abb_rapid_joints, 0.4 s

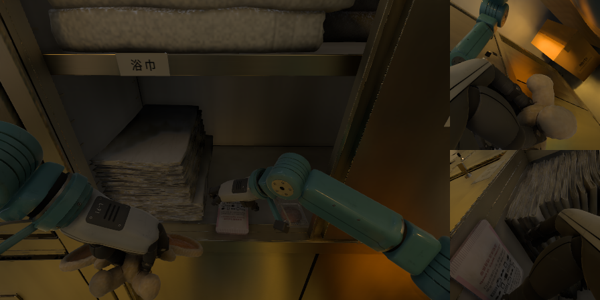R joints 62 25 -60 97 51 -61 -26, 544 -27 187, 46 -6 -89, 20 98 4, 96, tips 15 -11 123, 21 104 125, 4 105 126. L joints 76 56 -54 139 95 -74 -9, 315 122 303, 17 1 -99, -4 100 0, 12, tips 15 -23 124, 22 -49 125, 3 -50 126. Torso joints 397. Base. Head 0 32. Camera 130 0 614, 85 0 -52, 0 -100 0
T_ROB_R: MoveAbsJ [61.5,24.7,-60.0,97.3,51.4,-61.1,-25.6], vmax, fine, tool0;
T_ROB_R: g_MoveTo 96.0;
T_ROB_R: Set_thumb [15.0,-10.6,123.5];
T_ROB_R: Set_index [21.2,104.3,124.7];
T_ROB_R: Set_middle [4.1,104.6,125.7];
T_ROB_L: MoveAbsJ [75.6,55.7,-53.7,139.2,94.9,-73.7,-9.2], vmax, fine, tool0;
T_ROB_L: g_MoveTo 11.8;
T_ROB_L: Set_thumb [15.1,-22.7,124.5];
T_ROB_L: Set_index [21.8,-49.1,125.1];
T_ROB_L: Set_middle [3.2,-50.0,126.2];
Set_torso [396.6];
Set_base [0.0,0.0,0.0];
Set_head [0.0,31.5];

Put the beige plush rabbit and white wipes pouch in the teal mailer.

T_ROB_R: MoveAbsJ [60.1,23.7,-60.6,93.3,50.7,-57.7,-27.9], vmax, fine, tool0;
T_ROB_R: Set_thumb [15.1,-10.4,123.9];
T_ROB_R: Set_index [21.2,104.3,124.9];
T_ROB_R: Set_middle [4.1,104.8,125.7];
T_ROB_L: g_MoveTo 0.4;
T_ROB_L: Set_thumb [16.1,-37.5,121.3];
T_ROB_L: Set_index [20.3,-41.1,122.0];
T_ROB_L: Set_middle [4.1,-44.1,123.4];
Set_head [-0.1,31.5];
